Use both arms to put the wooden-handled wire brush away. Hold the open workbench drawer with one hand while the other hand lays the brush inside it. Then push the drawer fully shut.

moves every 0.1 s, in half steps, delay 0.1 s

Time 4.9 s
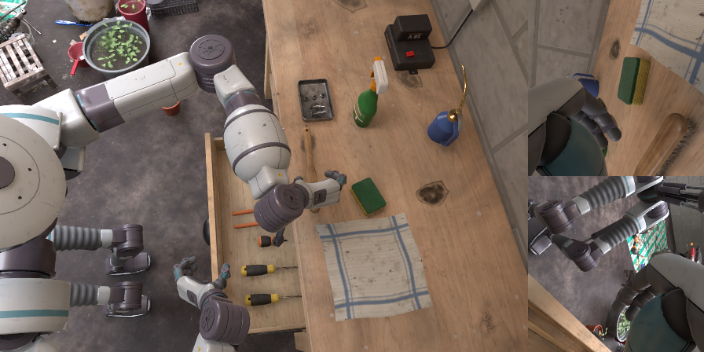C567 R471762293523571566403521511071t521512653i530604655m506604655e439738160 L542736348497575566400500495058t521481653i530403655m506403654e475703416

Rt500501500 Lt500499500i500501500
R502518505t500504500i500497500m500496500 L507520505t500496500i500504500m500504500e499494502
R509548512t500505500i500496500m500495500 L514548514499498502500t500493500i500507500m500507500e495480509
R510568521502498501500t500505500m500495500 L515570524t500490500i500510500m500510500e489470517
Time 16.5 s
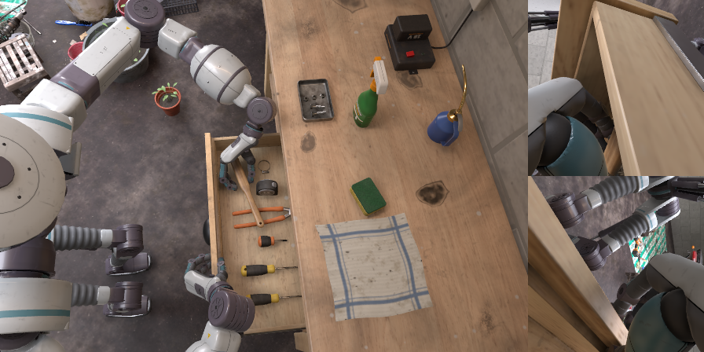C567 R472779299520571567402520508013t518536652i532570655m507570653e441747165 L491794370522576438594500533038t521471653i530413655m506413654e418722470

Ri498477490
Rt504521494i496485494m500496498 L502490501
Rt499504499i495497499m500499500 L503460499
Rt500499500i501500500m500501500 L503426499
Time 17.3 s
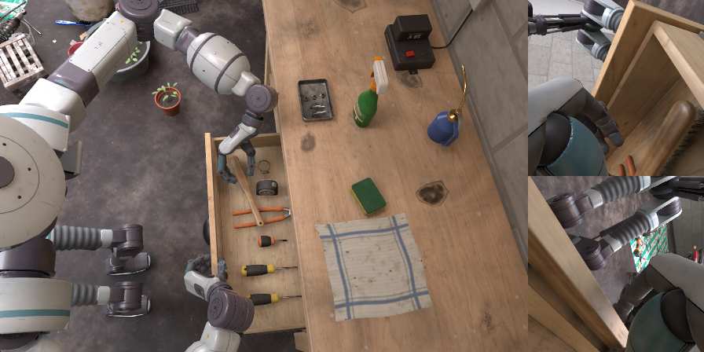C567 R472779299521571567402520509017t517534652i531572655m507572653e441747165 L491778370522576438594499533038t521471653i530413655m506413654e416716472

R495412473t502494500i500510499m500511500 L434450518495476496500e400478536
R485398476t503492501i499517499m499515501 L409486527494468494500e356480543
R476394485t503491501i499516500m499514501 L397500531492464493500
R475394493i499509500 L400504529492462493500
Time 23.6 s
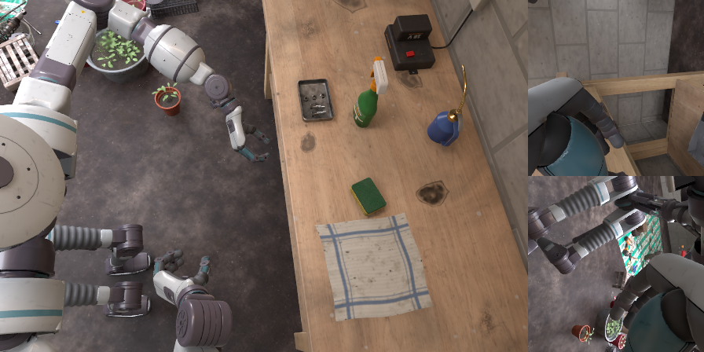C567 R464733293523570567403522511046t521525653i530591654m506591654e444728161 L507788398581557486517500599037t521470654i530414655m506413655e378715482

L472496496
hold
hold
hold
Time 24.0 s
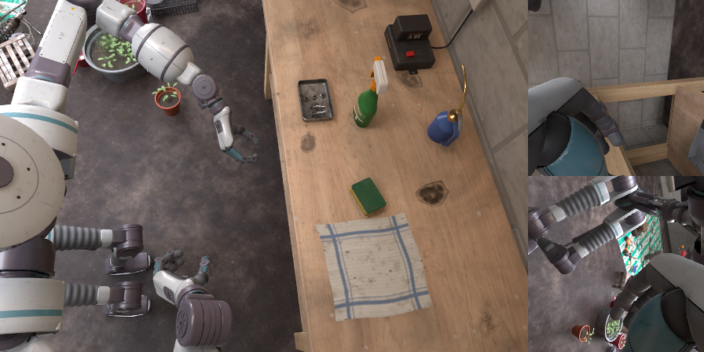C567 R463733293523570567403522511046t521525653i530591654m506591654e444728161 L500787397581557486517500599039t521472654i530412655m506412655e372713483

L499500502
hold
hold
hold
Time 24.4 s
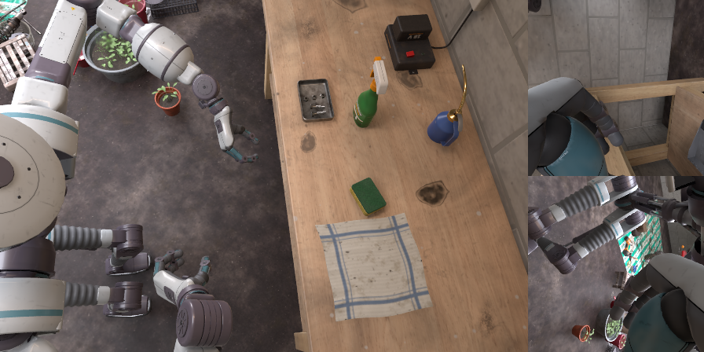C567 R464733293523570567403522511046t521525653i530591654m506591654e444728161 L500787397581557486517500598039t521472654i530412655m506412655e372713483

hold
hold
hold
hold
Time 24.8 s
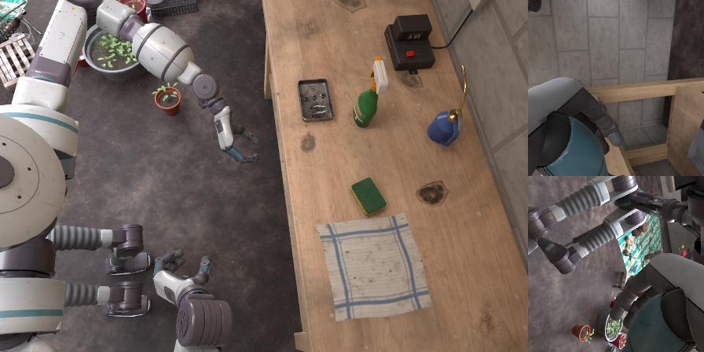C567 R464733293523570567403522511046t521525653i530591654m506591654e444728161 L500787397581557486517500598039t521472654i530412655m506412655e372713483

hold
hold
hold
hold
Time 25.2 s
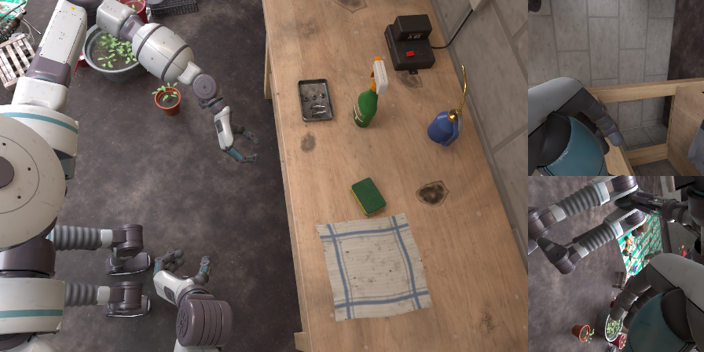C567 R464733293523570567403522511046t521525653i530591654m506591654e444728161 L500787397581557486517500598039t521472654i530412655m506412655e372713483

done
